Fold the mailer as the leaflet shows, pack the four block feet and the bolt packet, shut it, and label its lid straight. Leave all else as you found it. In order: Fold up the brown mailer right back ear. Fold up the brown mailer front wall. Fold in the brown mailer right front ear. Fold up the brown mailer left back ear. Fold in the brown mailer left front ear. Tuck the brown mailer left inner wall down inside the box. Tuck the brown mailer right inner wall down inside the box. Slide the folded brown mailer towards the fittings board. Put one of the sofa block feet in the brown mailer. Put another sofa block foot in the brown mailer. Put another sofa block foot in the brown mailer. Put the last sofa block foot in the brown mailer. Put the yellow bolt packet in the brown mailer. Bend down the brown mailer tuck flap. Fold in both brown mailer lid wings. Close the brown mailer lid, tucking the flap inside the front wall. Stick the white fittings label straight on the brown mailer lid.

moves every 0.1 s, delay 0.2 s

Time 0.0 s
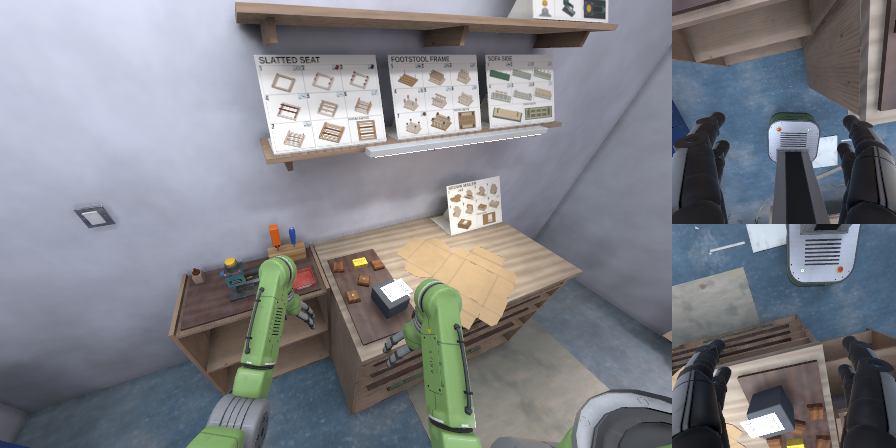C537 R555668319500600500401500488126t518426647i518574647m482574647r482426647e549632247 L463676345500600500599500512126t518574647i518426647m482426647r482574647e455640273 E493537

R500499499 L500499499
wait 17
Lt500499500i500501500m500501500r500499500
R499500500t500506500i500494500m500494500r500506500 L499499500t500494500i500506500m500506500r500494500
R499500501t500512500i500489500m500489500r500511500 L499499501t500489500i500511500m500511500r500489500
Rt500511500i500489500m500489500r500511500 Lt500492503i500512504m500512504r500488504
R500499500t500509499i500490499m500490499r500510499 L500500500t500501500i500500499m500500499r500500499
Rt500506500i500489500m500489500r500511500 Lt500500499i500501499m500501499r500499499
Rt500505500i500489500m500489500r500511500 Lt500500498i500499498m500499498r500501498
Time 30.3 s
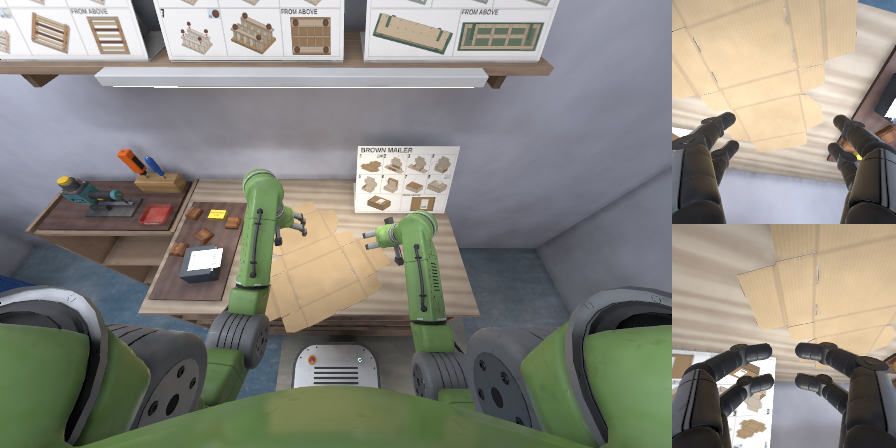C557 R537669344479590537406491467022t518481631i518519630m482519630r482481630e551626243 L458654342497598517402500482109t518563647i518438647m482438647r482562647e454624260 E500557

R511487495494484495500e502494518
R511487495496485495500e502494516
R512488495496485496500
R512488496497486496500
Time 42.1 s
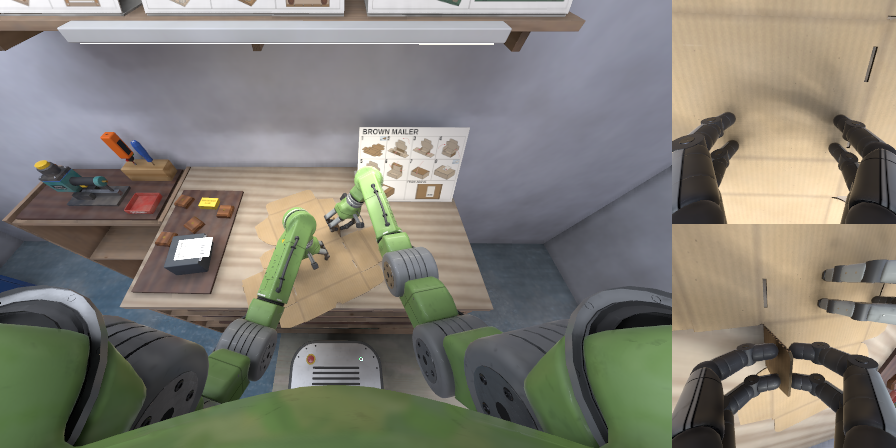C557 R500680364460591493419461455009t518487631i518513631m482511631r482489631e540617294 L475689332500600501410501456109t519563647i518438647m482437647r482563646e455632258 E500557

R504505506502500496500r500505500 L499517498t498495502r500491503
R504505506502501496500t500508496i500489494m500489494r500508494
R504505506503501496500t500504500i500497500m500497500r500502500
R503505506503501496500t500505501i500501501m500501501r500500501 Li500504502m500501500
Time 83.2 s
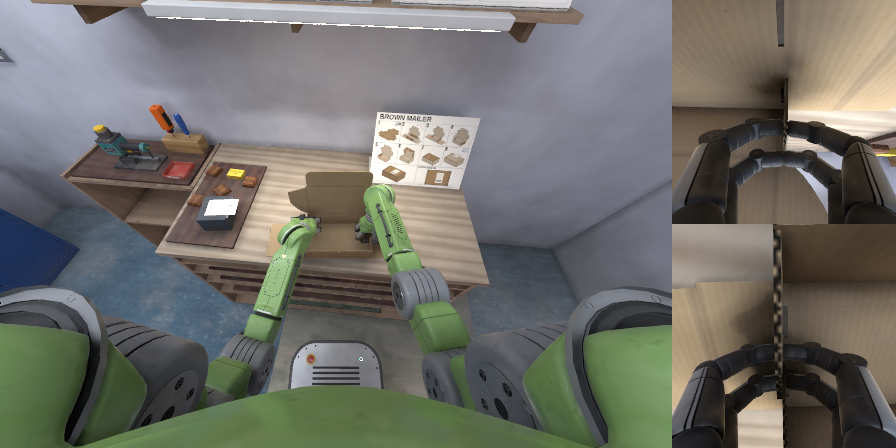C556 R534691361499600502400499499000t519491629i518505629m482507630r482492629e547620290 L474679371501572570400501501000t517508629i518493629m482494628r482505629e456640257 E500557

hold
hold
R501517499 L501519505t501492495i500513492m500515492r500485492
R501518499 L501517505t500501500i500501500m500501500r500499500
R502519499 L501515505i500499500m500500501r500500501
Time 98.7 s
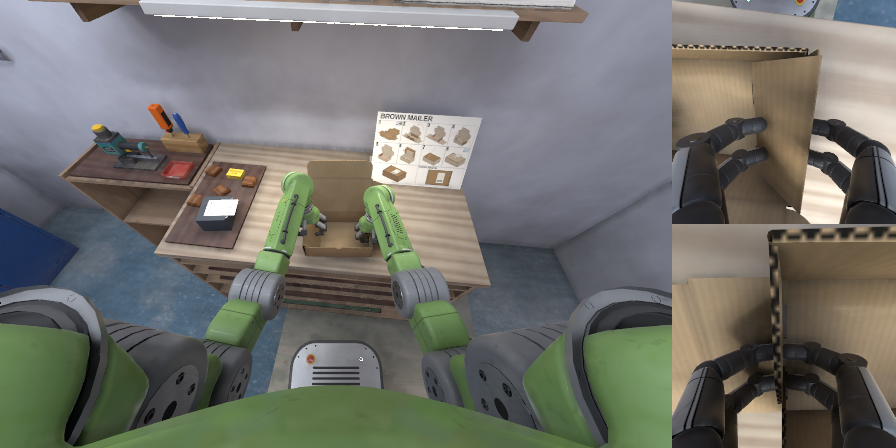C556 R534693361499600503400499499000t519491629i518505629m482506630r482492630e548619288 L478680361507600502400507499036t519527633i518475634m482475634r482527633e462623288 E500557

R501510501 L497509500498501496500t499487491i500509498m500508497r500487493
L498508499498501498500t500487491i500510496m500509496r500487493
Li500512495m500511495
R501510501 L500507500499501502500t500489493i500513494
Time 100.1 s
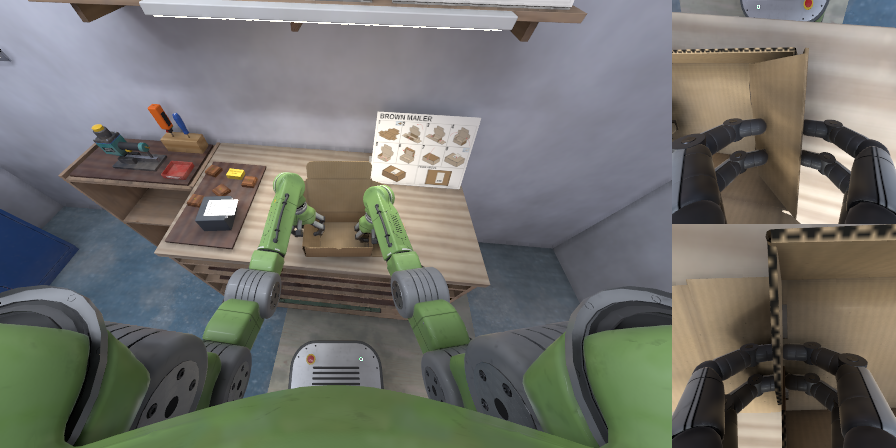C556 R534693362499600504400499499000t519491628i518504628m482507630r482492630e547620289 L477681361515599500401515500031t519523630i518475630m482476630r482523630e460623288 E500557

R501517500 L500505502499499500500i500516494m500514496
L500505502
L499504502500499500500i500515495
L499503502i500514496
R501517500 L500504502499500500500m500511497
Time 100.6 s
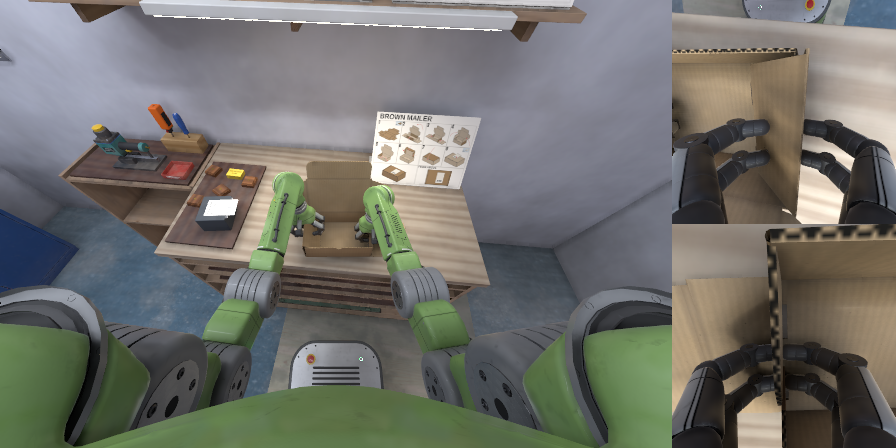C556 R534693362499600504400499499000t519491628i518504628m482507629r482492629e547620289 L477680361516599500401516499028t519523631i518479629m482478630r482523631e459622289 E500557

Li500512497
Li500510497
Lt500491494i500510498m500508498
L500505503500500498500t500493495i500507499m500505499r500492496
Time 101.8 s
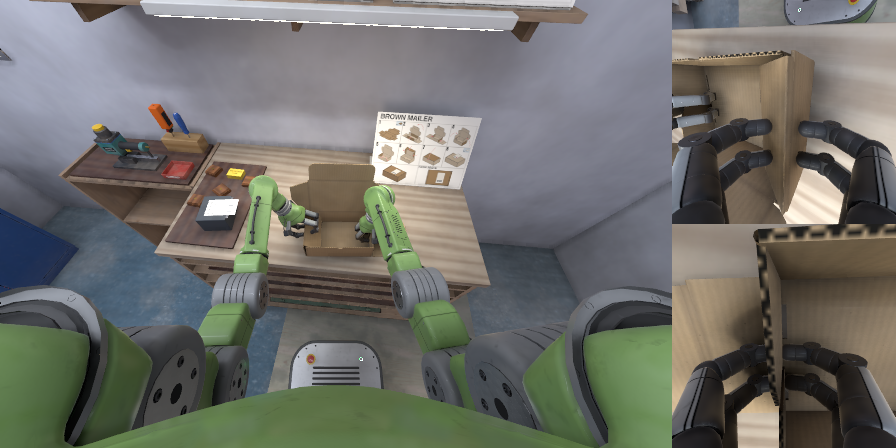C556 R534693362499600504400499499000t519491628i518504628m482507629r482492629e548620289 L477677360549587501413550499024t518521627i518481630m482481629r482521628e454623287 E500557

Lt500500502i500495501r500500501
Lt500500502i500495501r500500501
Lt500500502i500496501r500500501
L506504504t500500502m500499500r500499501
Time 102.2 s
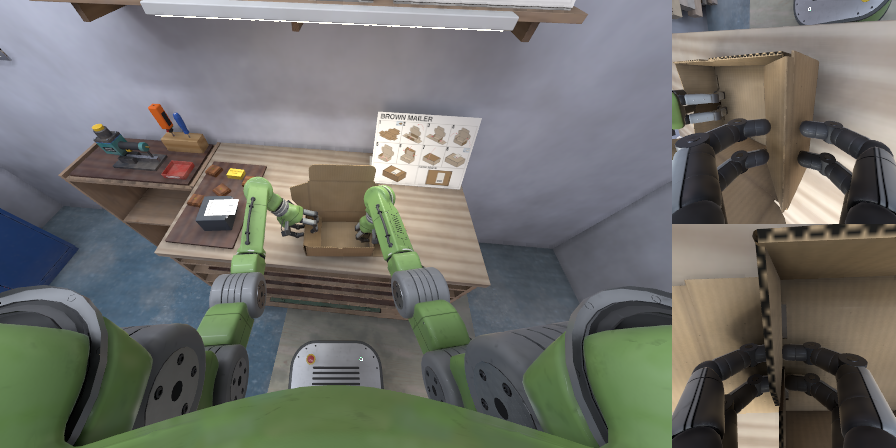C556 R534693362499600504400499499000t519491628i518504628m482507629r482492629e548620289 L477677360553585501415553499029t518523628i518478630m482476631r482523629e452623287 E500557

hold
Lr500498500
Lt500498501
Rt500505499i500492497m500488495r500512495
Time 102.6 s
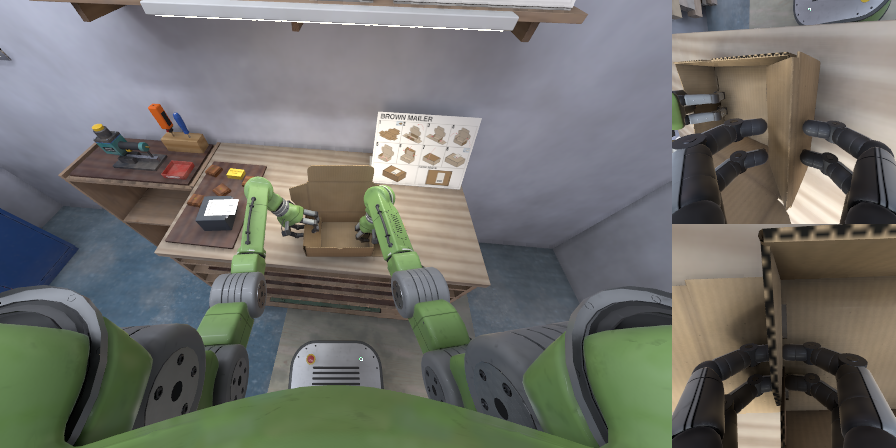C556 R534693362499600504400500499000t519491628i518504628m482507629r482492629e548620289 L478677360553585501415553499034t518526631i518475630m482475631r482526631e453623287 E500557

Rt500504499i500494498m500490496r500510496
Rt500503500m500491497r500509497 Lt500496500r500496499
Ri500495499
Rt500503500i500496499m500492497r500508497 Lr500495498
Rt500502500m500493498r500508498
Ri500497499 Lt501496500
Rr500507498 Lt501495500r500495498
hold
Rt500502501i500497500 L505502503
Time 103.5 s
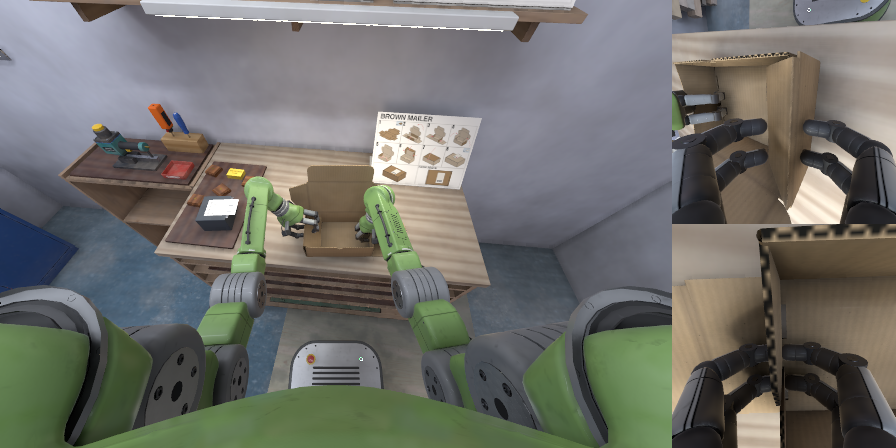C556 R534693362499600504400500499000t519490628i518504628m482506629r482492629e548620289 L478677360553585501415553499034t519526631i518475630m482475631r482526631e453623287 E500557

L506499503500499499500t500496499
L506499503
L507501503
L507502503
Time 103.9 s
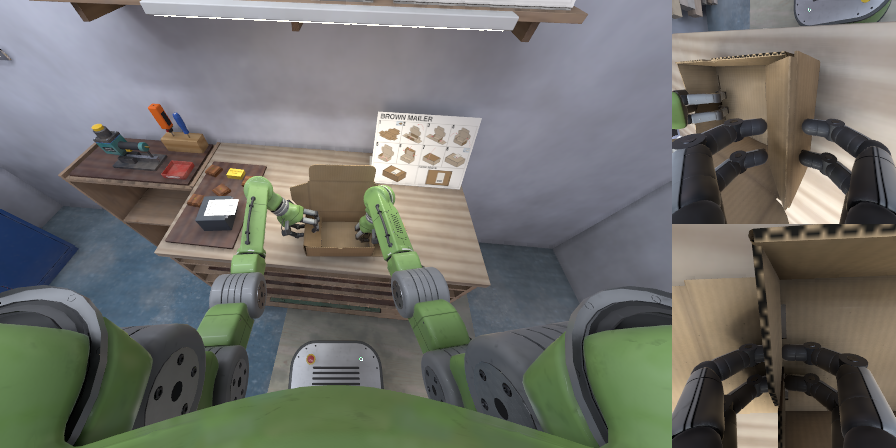C556 R534693362499600504400499499000t519490628i518504628m482506629r482491629e548620289 L478676360553585501415553498033t519525631i518475630m482475631r482524630e453623287 E500557

L507503503
L507504504t499497500r500497500
L507504504
Lr500497500
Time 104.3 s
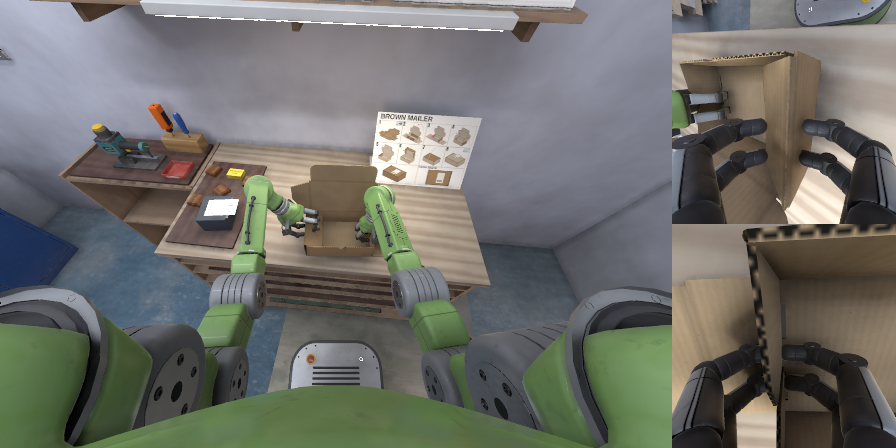C556 R535693362499600503400499499000t519490628i518504628m482506629r482491629e548620289 L478675360552585501415553498034t519525630i518475630m482475631r482524630e453623287 E500557

Lr500497500
Lt500496499
hold
Lr500497500
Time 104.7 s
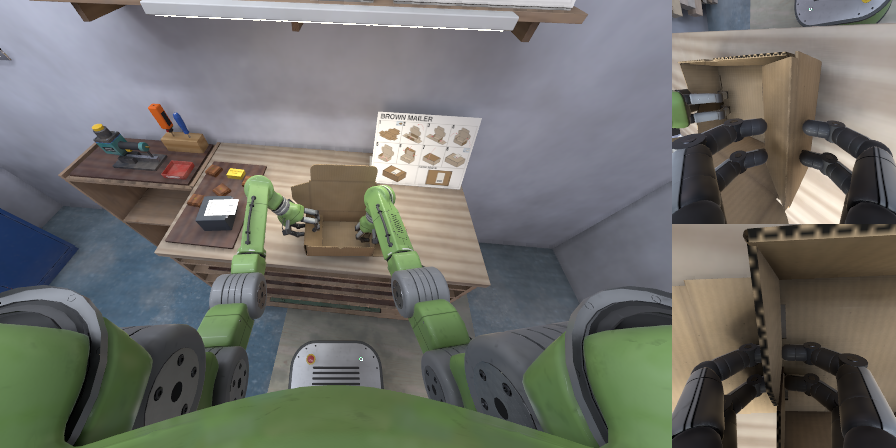C556 R535693362499600503400499499000t519490628i518504628m482506629r482491629e548620289 L478675360552585501415552498034t518526631i518475630m482475631r482525630e453623287 E500557

hold
Lt500495499
R500517500500500500500t500504500i500495499m500492497r500510497 L506505503
R500516499503500500500t500505498i500493497m500490495r500512495 L506506503
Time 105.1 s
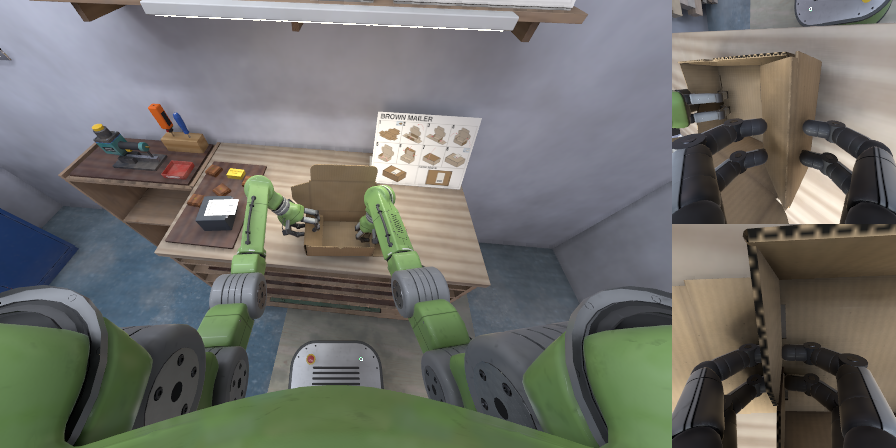C556 R535693362499600503400499499000t519490628i518504628m482506629r482491629e548620289 L478675360552585501415552498034t518526631i518475630m482475631r482525630e453623287 E500557

R500516499505500501500m500489495 L506508503r500497501
R500515499506500501500 L507508503
R501514499507500500500t500505500 L507508503
R500514499508500500500 L507508502500499499500r500497500
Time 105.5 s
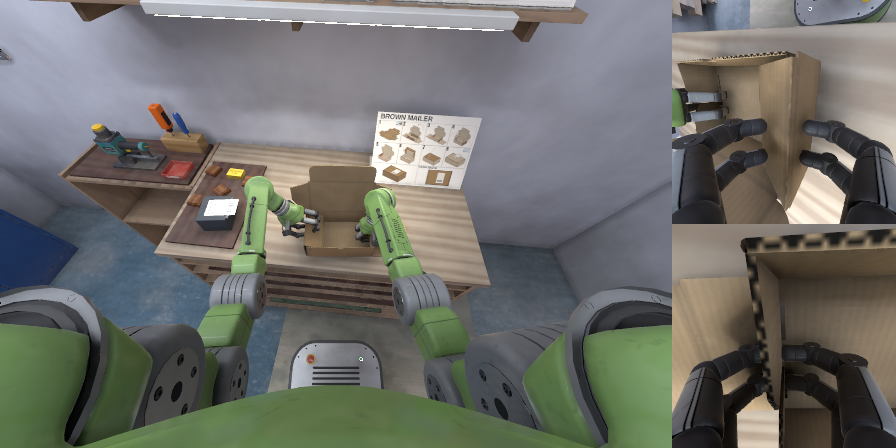C556 R535693362499600510400499499000t519490627i518504626m482506630r482492630e549621285 L478676360552585501415552498034t518526631i518475630m482475631r482525630e453623286 E500557

R500514499506500501500 L506508502t501495499
R499514499503500501500
Lt501494499
hold
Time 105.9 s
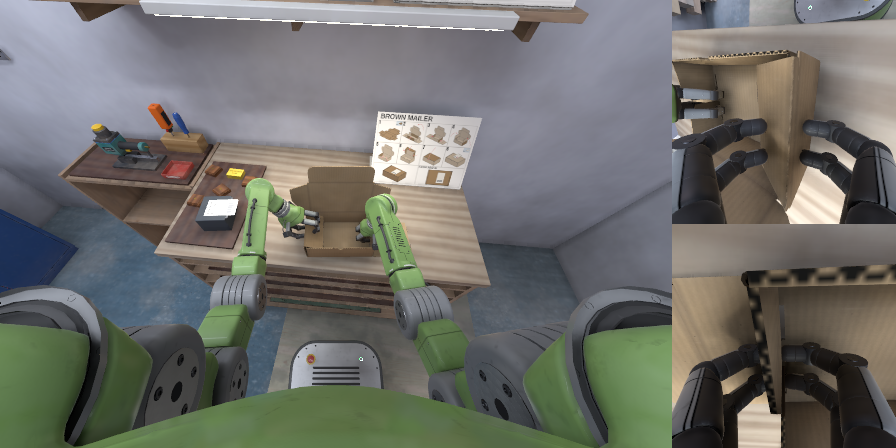C556 R535693362499598518400499498000t519490626i518503626m482506631r482492631e549624279 L478678360552585502415552498034t519525631i518475630m482475631r482525631e453624286 E500557

hold
R500515499 Lt499496499r500500499
L502503502499500496500
L498501502499500491500t500497499
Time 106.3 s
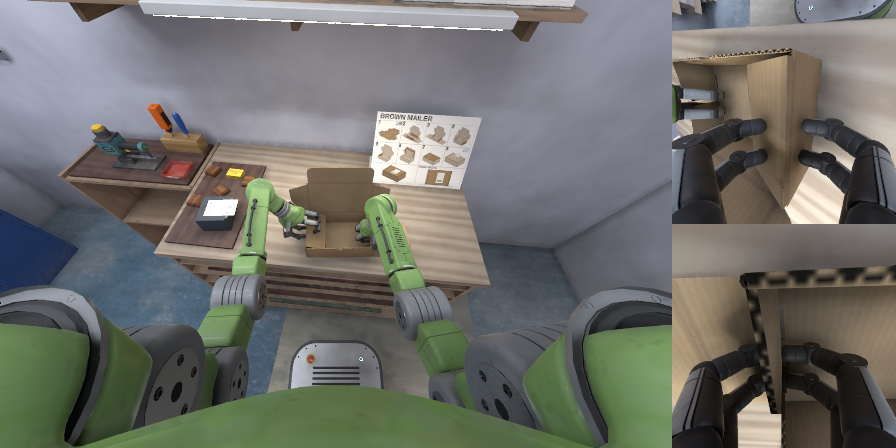C556 R534692362499598519400500498000t519490626i518503626m482506631r482492631e549624279 L479678360553585502415553498033t519524630i518475630m482475631r482524631e453624286 E500557

L494500503500500488500t500497499r500501500
L491501503500500488500
L491502503500500490500t500499499m500501499
L493503503500500493500t500501500
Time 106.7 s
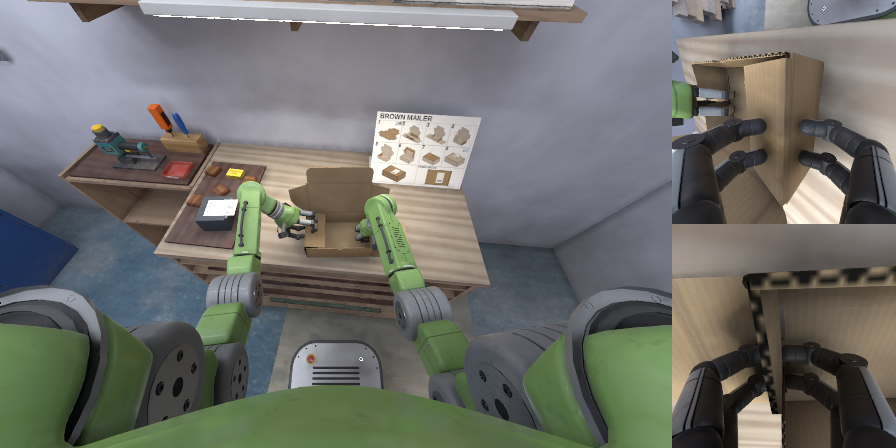C556 R534692362499598519400499498000t519490626i518504626m482506631r482492631e549624279 L477677359564577501423564498031t519522630i518475631m482475631r482524630e450624286 E500557

L496503503
L499503503499500499500t500503501
hold
hold
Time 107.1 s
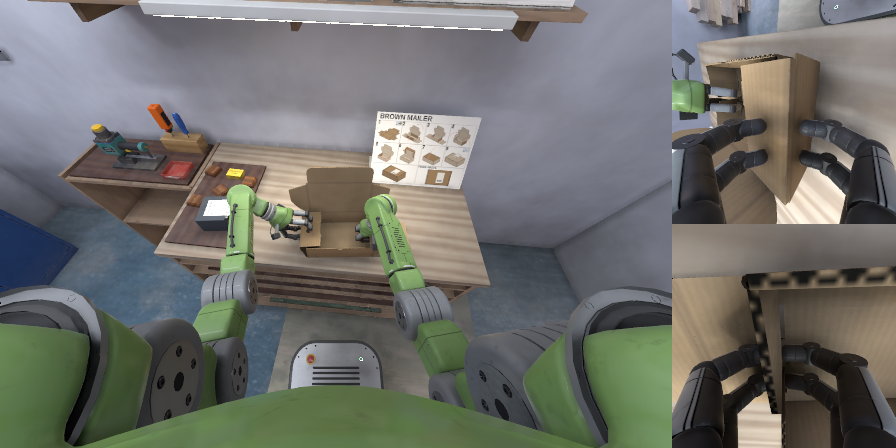C556 R534692362499598519400499498000t519490626i518504626m482506631r482492631e549624279 L474676359570571501429570499032t519523630i518475630m482475630r482524630e447624287 E500557

L508504503500500507500m500500501
L513503504500500513500
L511503504500500512500
L508503503500500508500m500500501
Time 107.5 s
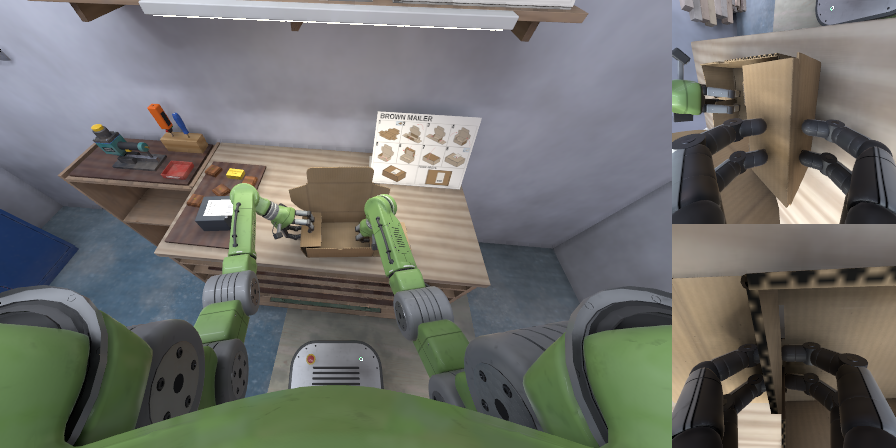C556 R534692362499598519400500498000t519490626i518503626m482506631r482492631e549624279 L476677359565576501424565498034t519525630i518475630m482475630r482525630e448624287 E500557

L506504503500500507500
L505504503500500506500r500500501
L503504503500500504500
hold
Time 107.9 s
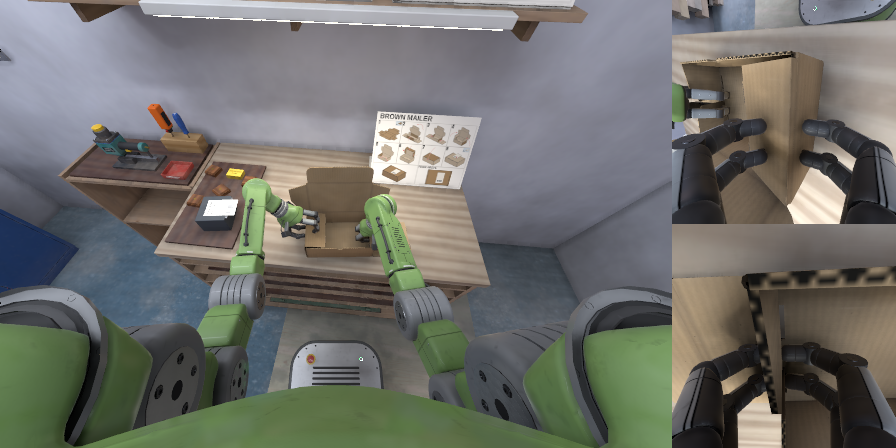C556 R534692362499598519400500498000t519490626i518504626m482506631r482492631e549624279 L478677360555584501416555498034t519525631i518475631m482475631r482525630e451624286 E500557

hold
L501504503499500501500i500503500m500501499
L501505503499500505500t500497499i500504499m500505498r500495498
L500507504499500510500t500496498i500506498m500507497r500493497
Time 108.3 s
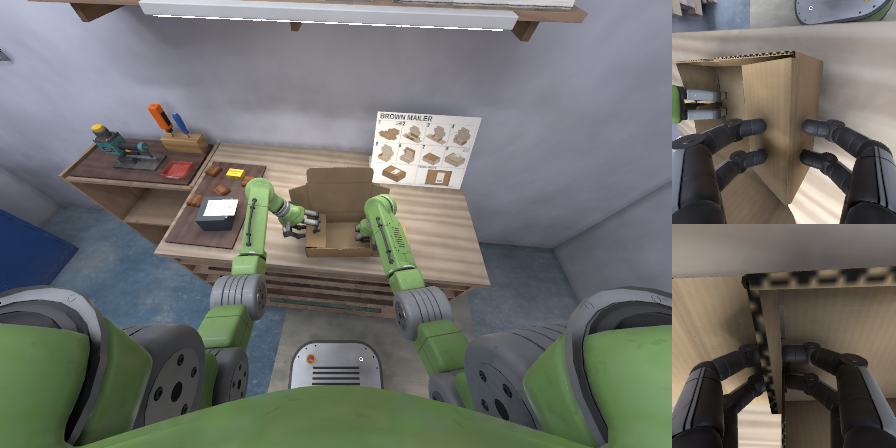C556 R534692362499598519400499498000t519490626i518504626m482506631r482492631e549624279 L478677360553585501415553499034t519525631i518475631m482475631r482525631e452624286 E500557

L501508504500500512500t500496499
L502508504500500512500m500504499
L502509503500500512500r500497499
L502510503499500511500r500498500
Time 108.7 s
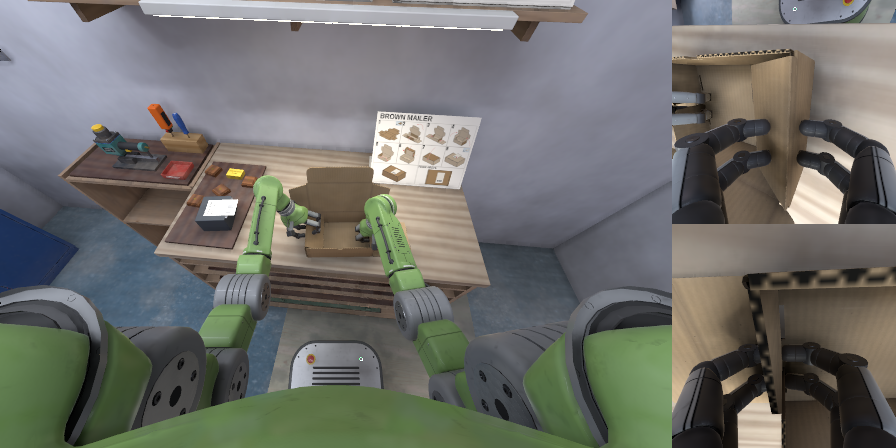C556 R534692362499598519400499498000t519490626i518504626m482506631r482492631e549624279 L478679360540592501408540498026t519522629i518479629m482480629r482521629e454623286 E500557

L502510503499500511500t500501501i500498502m500497502r500502502
L502510503500500511500i500497502
L501508502500500507500i500497503m500496503r500502503
Li500498502r500501502
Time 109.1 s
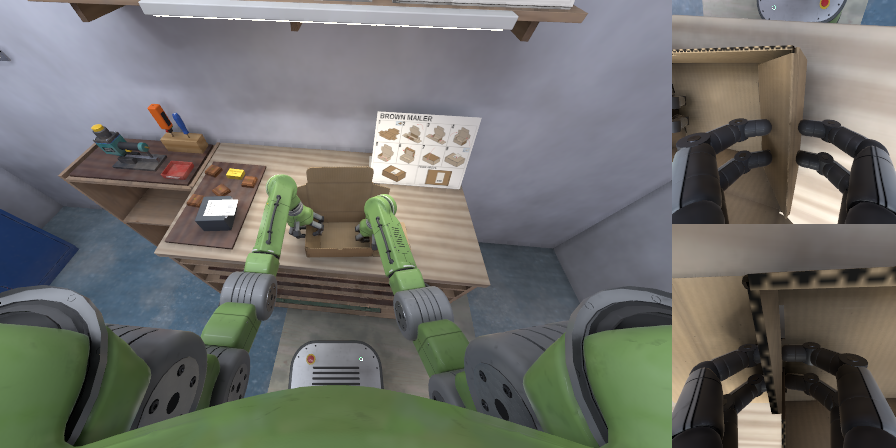C556 R534692362499598519400499498000t519490626i518504626m482506631r482492631e548624279 L478681360524597501403524498026t519521630i518479630m482479630r482521630e458623287 E500557

L501504503r500501501
Lm500501499
R501503503500500500500 L501503503i500501500r500499500
Lr500499499
